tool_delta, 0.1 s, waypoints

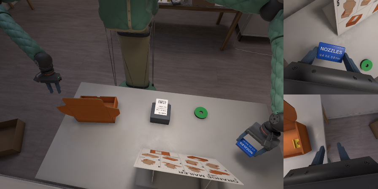R -570 814 596, -2 94 -34, -100 0 5, 40. L 484 781 230, -25 95 -18, -59 0 81, 79. Base. Camera 959, -2 82 57, 100 3 0

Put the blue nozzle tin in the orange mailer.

R500500500500500500500 L539526439500501498497 B500501500
